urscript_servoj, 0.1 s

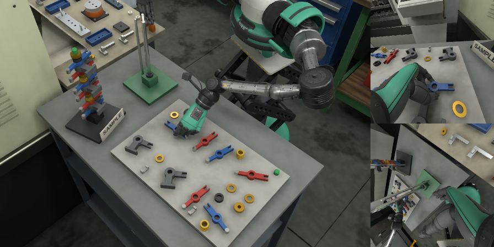R joints 0 76 29 119 121 -81 105, 404 -236 247, -2 99 -17, 40 -15 -90, 96, tips 15 -12 123, 21 106 124, 4 106 125, -13 107 122, -28 104 102. L joints 113 61 -122 123 37 -60 131, 533 193 36, 29 -37 -88, -78 -63 1, 14, tips 15 -27 124, 15 -66 125, 7 -44 65, -10 -41 58, -22 -40 53. Torso joints 231. Base. Camera 918 925 1079, -31 -55 -77, -86 50 -1
servoj([0.0059, 1.3287, 0.5131, 2.0797, 2.1178, -1.4124, 1.8292]) # right
rq_move(0) # right
set_thumb([0.015, -0.012, 0.123]) # right
set_index([0.021, 0.106, 0.124]) # right
set_middle([0.004, 0.106, 0.125]) # right
set_ring([-0.013, 0.107, 0.122]) # right
set_little([-0.028, 0.104, 0.102]) # right
servoj([1.9745, 1.0640, -2.1357, 2.1502, 0.6498, -1.0545, 2.2809]) # left
rq_move(219) # left
set_thumb([0.015, -0.027, 0.124]) # left
set_index([0.015, -0.066, 0.125]) # left
set_middle([0.007, -0.044, 0.065]) # left
set_ring([-0.010, -0.041, 0.058]) # left
set_little([-0.022, -0.040, 0.053]) # left
set_torso([0.231])
set_base([0.000, 0.000, 0.0000])

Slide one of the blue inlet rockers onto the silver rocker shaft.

rq_move(255) # left
set_thumb([0.016, -0.039, 0.121]) # left
set_index([0.017, -0.054, 0.122]) # left
set_middle([0.007, -0.045, 0.063]) # left
set_ring([-0.010, -0.041, 0.057]) # left
set_little([-0.021, -0.041, 0.052]) # left
set_base([0.000, 0.000, -0.0003])
